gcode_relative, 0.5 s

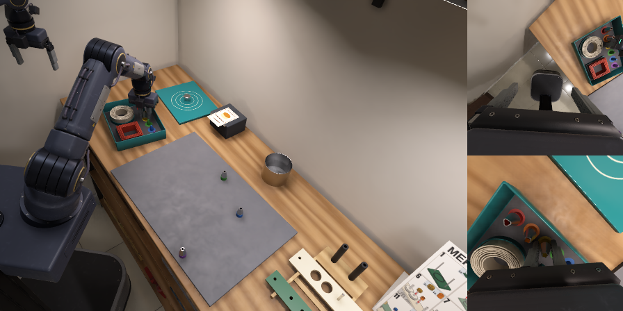R 594 -251 880, 0 0 -100, -8 -100 0, 23. L 472 57 1154, 0 0 -100, 0 -100 0, 110. Base. Camera -399 -638 1791, 68 -1 -73, 11 -99 12

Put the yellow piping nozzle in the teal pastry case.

T1 G91 G1 X0.1 Y-1.0 Z-0.6 A0.1 B0.1 C0.0 S37.8
